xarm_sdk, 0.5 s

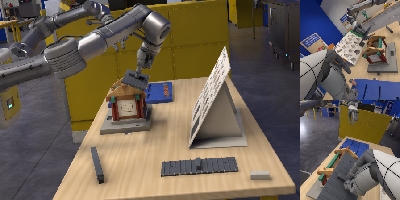R 640 -92 201, -40 4 -92, 10 100 1, 0, tips 17 38 134, 17 60 136, 7 48 68, -11 47 60. L 559 380 239, 16 -22 -96, -55 79 -27, 28, tips 14 -20 134, 17 -81 135, 7 -47 80, -11 -43 71. Base. Camera 670 -1641 536, 0 96 -27, 99 -3 -11
right.set_servo_cartesian([640.1, -92.4, 201.0, 179.6, -23.7, 174.7])
right.set_gripper_position(0)
right.move_thumb(16.6, 38.5, 134.0)
right.move_index(17.5, 60.0, 135.9)
right.move_middle(6.7, 48.4, 67.6)
right.move_ring(-10.9, 47.0, 60.3)
left.set_servo_cartesian([559.1, 380.2, 239.4, -164.0, 0.4, -145.0])
left.set_gripper_position(228)
left.move_thumb(13.6, -20.2, 133.9)
left.move_index(16.5, -81.4, 135.3)
left.move_middle(6.9, -47.0, 80.2)
left.move_ring(-10.8, -43.4, 71.4)
base.move(0.0, 0.0, 0.0)

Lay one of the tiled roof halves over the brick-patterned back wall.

right.set_servo_cartesian([653.6, 19.1, 183.8, 179.4, -29.7, 174.3])
right.move_thumb(18.6, 68.5, 121.0)
right.move_index(23.9, 28.1, 119.0)
right.move_middle(6.7, 48.3, 67.4)
right.move_ring(-10.9, 46.4, 60.4)
left.set_servo_cartesian([559.1, 380.2, 239.5, -164.0, 0.4, -145.0])
left.move_thumb(13.5, -20.3, 133.9)
left.move_middle(6.2, -47.0, 80.0)
left.move_ring(-10.8, -43.6, 71.4)
